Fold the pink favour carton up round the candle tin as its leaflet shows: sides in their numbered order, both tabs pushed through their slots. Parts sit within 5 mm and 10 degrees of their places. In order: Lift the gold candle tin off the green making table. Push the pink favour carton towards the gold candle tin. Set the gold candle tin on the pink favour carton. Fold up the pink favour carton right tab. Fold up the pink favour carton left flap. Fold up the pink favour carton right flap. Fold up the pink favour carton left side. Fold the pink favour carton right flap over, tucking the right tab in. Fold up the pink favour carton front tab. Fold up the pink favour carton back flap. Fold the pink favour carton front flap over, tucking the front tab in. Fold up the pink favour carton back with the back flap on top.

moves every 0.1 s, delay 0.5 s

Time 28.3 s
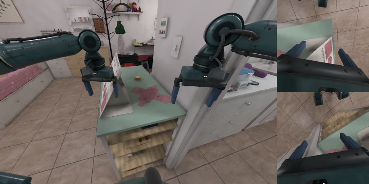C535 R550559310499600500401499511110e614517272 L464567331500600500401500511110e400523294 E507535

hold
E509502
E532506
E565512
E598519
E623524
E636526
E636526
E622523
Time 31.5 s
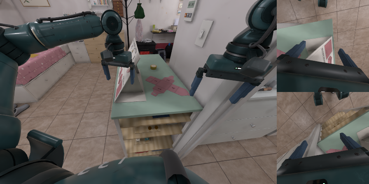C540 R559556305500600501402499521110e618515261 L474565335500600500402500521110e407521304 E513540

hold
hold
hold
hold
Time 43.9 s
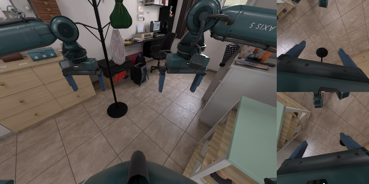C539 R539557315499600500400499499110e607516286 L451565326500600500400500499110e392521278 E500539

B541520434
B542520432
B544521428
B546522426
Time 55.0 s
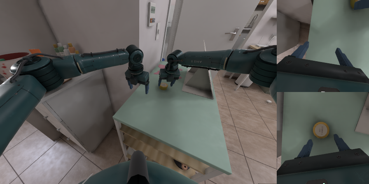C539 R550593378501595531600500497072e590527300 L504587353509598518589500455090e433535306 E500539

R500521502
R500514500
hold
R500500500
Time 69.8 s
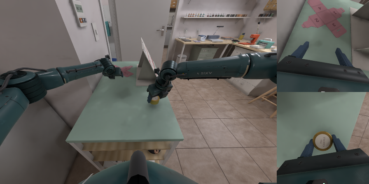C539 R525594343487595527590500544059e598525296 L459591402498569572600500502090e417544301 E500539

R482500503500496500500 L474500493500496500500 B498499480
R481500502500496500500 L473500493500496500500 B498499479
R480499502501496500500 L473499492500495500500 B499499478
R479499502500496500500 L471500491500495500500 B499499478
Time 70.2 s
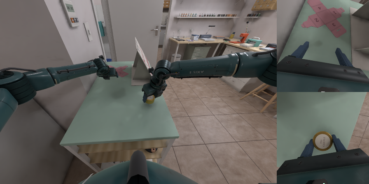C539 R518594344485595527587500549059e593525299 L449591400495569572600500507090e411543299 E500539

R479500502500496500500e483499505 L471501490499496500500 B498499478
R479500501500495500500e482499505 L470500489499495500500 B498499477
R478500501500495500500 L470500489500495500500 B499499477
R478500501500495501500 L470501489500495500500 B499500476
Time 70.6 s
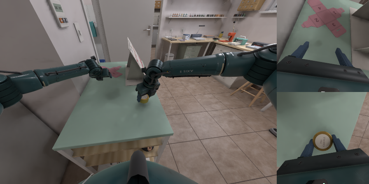C539 R510594346483595526584500554059e586526302 L437591397490569572599500514090e403543294 E500539

R477500500500495501500 L470501488500495500500 B498500476
R477499499501496500500 L471500487500495500500 B498499476
R478500499501496500500 L471500486500495500500 B499499476
R479500500500495500500 L472500486500496500500e486496483 B499499476
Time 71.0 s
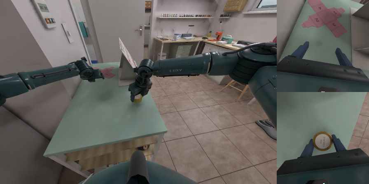C539 R500594346482595524580500560059e578527305 L424591392485569570598500521090e396543289 E500539

R478500499500495500500 L471500486500495500500 B498499477
R478499498500495500500 L472499485500495500500 B498499477
R478499498500495500500 L473499484500496500500 B499499477
R479500498500496500500 L473500485500496500500 B499499477
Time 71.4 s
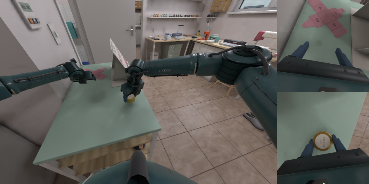C539 R491594346480595524576500565059e570528306 L412591387480569569596500528090e390543283 E500539

R480500497500496501500 L475500485500495500500 B499499478
R480499496500496501500 L476500485500495500500 B498500479
R481500497500496500500 L477500486499496500500 B498500480
R482500497500496500500 L477501485499496500500 B499499480
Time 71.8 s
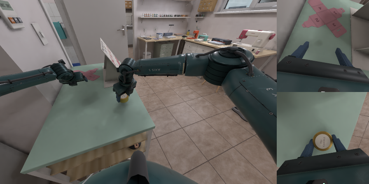C539 R480593346478595522570500571059e561530307 L398590380475569568594500535090e383542275 E500539

R484500497500496500500 L480500486500496500500 B499499481
R484500496500496500500 L481500486500497500500 B499499482
R484499495501497500500 L481500486500497500500 B499499484
R486499496501497500500 L483500488500497500500 B499500485
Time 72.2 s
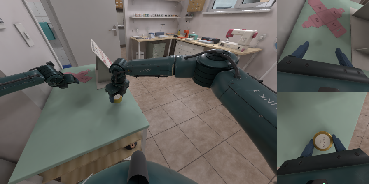C539 R471594344476595520565500576059e554531307 L387590373470569566591500541090e378542267 E500539

R487500498500497500500 L485500489500497500500 B499500485
R488500497500497500500 L486500489500497500500 B499500486
R490500497500498500500 L488500490500497500500 B499499488
R491499497500498500500 L490500491 B499499490
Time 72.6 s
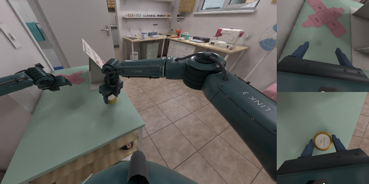C539 R465594343476595518561500579059e547533306 L379590367467570564589500546090e375543261 E500539

R492500497 L491501492500498500500 B500500491
R493500498500499500500 L492501493 B500500492
R495500499500499500500 L493500495500499500500 B500500494
R496499499 L495499496 B499500495
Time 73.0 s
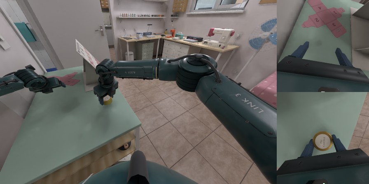C539 R458594341475595518557500582059e541534305 L372590361464570562586500550090e373543255 E500539

R497499499500499500500 L497500497500499500500 B499500497
B500500498
R500500500
hold
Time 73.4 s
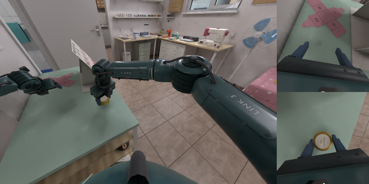C539 R455594340475595517555500583059e538534304 L368591358463570561585500552090e372543252 E500539

hold
L489503516
L479506533
L477508536
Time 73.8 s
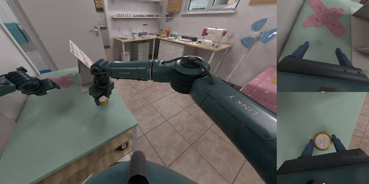C539 R454593340474595517554500584059e537535304 L366590357462569561585500553090e371544251 E500539

L478508533
L480509530
L483510528
L485510524
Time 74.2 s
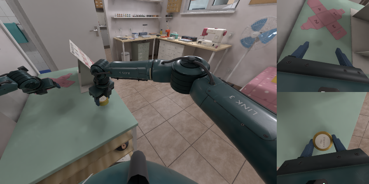C539 R454594340474595517554500584059e537535304 L363591362462570561585500553090e372544253 E500539

L487510521
L489512517
L491513514
L495512509
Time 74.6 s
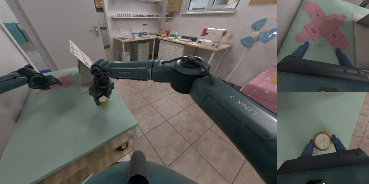C539 R454594340475595517554500584059e537535304 L354596376462570561585500553090e378545267 E500539

L499509503
L500505500
hold
hold
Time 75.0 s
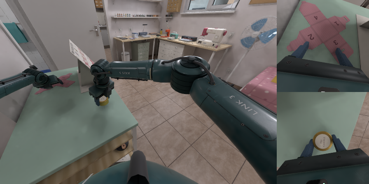C539 R454594340474595517554500584059e537535304 L349600384462570561585500553090e386549278 E500539

L502504496499500499500
L504503491497500498500
L507503486496500497500
L511503482495500496500
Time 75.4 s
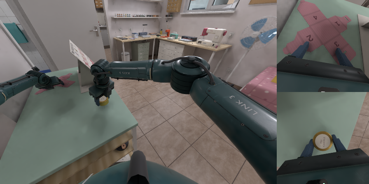C539 R454593340474595517554500584059e537535304 L347603386461569561585500553090e389551282 E500539

L515504476493500495500e486490482
L517504471492500495500
L518504468491499494500
L518504470492499494500
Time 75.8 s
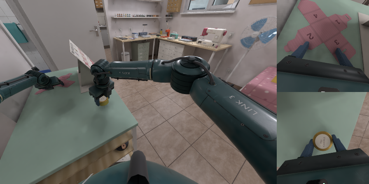C539 R454594340474595517554500584059e537535304 L349603384462571560585500553090e387550280 E500539

L512503481495500496500
L504503492
hold
hold
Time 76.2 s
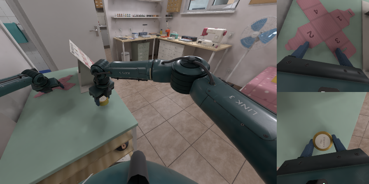C539 R454594340474595517554500584059e537535304 L354603375466577554585500553090e381547272 E500539

L500497500
L498493504501500502500
L489492520506500504500
L480495534509500505500
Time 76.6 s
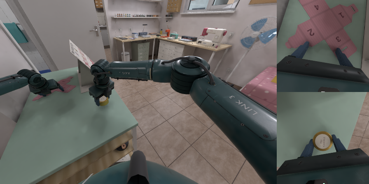C539 R454594340474595517554500584059e537535304 L359603367470582548585499553090e378545267 E500539

L477500537509500506500
L479502534509500506500
L486504522507500504500
L494507509
L498505503502500501500
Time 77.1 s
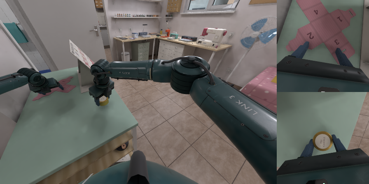C539 R454594340474595517554500584059e537535304 L357601371468580551585500553090e379545269 E500539

hold
hold
hold
L505502491498500499500
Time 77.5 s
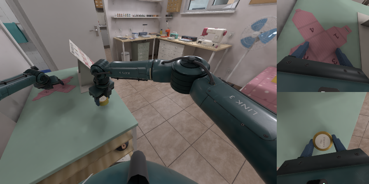C539 R454594340475595517554500584059e537535304 L349602384463571560585500553090e387550280 E500539

L511502483496500497500
L512502478495499496500e486490482
L515503476494500496500
L517503472493500496500
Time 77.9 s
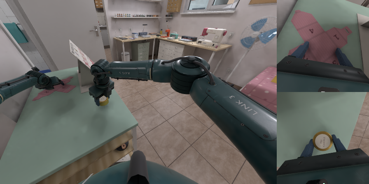C539 R454594340474595517554500584059e537535304 L348603385462569561585500553090e387551280 E500539

L519503468492500495500
L522503464491500494500
L525503461491500494500
L527503457490500493500
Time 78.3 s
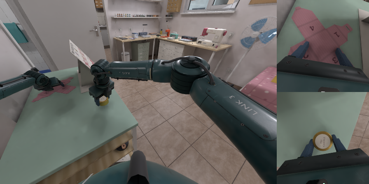C539 R454594340474595517554500584059e537535304 L351603381463572559585500553090e383548275 E500539

L528504454489500492500
L530504452488500492500
L531504451488500492500
L530504452488500492500
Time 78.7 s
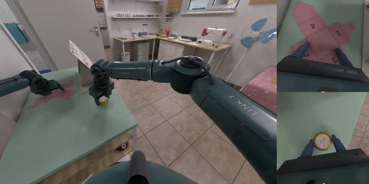C539 R454594340474595517554500584059e537535304 L359603368468579551585500553090e377545265 E500539

L529504453489500493500
L528504455489499493500
L527504458490499493500
L524504462491500494500
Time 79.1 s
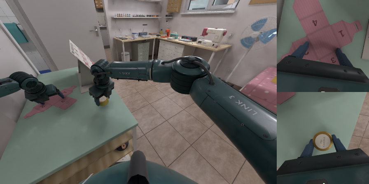C539 R454594340474595517554500584059e537535304 L373603347477590537585500553090e372544253 E500539

L521504466491500494500
L518504470492500494500
L516504474494500495500
L514504476494500496500
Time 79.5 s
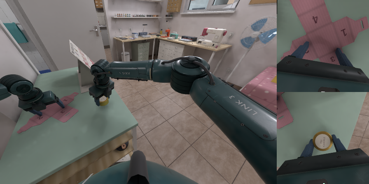C539 R454594340474595517554500584059e537535304 L384604329484596525585500553090e370544243 E500539

L513504480495500497500
L508504488
hold
L501503498499500499500
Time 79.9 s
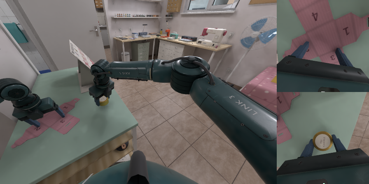C539 R454594340474595517554500584059e537535304 L394604313492599512585500553090e369545237 E500539

hold
L500503499
R500499500
R500495500e500495500 L500498499e500496500
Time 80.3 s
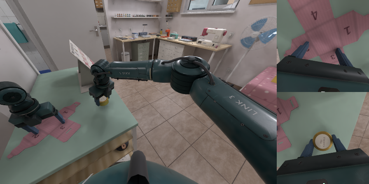C539 R454594340474595517554500584059e537535304 L400604304496600506585500553090e369545234 E500539

R500487500e500487500 L500490499e500488500
R500481500e500481500 L500482500e500481500
R500481500e500481500 L500481501e500480500
R500487500e500486500 L500487501e500485501
R500494500 L500494500
